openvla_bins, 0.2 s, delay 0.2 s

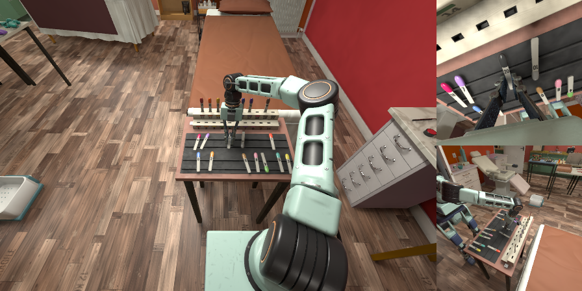R 55 -27 884, -3 81 58, 99 9 -8, 13. Base. Camera 712, 0 -61 -80

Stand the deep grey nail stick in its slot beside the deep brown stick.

129 123 123 137 128 128 15 128 128 128
